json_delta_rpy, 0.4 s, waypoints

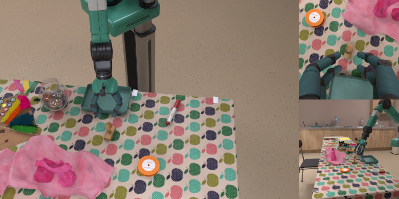R 391 475 107, 23 31 -92, 82 -57 1, 37, tips 18 -26 147, 18 26 147, -18 26 147, -18 -26 147. Camera 723 1180 1099, -39 -51 -77, -79 61 -1

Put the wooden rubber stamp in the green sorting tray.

{"arm": {"position": {"x": 7.6, "y": 10.0, "z": -43.8}, "grip": 0.21, "thumb": {"thumb_x": 0.0, "thumb_y": 6.1, "thumb_z": 0.0}, "index": {"index_x": 0.0, "index_y": -5.0, "index_z": 0.0}, "middle": {"middle_x": 0.0, "middle_y": -5.0, "middle_z": 0.0}, "ring": {"ring_x": 0.0, "ring_y": 5.0, "ring_z": 0.0}}}
